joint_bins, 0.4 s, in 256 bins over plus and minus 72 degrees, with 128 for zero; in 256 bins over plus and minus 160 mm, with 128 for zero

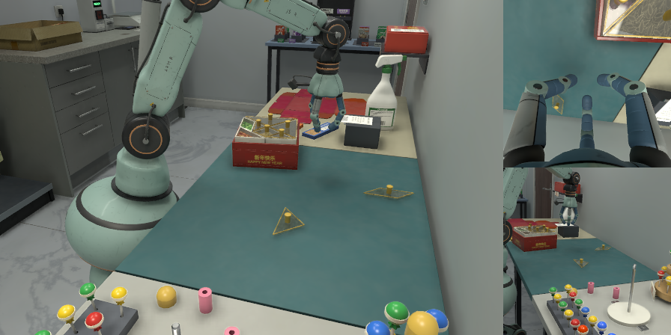R joints -8 8 96 -1 66 -44, 441 66 157, -1 2 -100, 61 79 1, 36, tips 0 -26 146, 22 13 147, -22 13 146. Torso joints 167. Base. Camera 194 -974 537, 4 90 -44, 100 -5 0

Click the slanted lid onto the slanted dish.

144 152 98 131 135 110 64 128 128 128 128 128 128 128 128 128 128 128 128 128
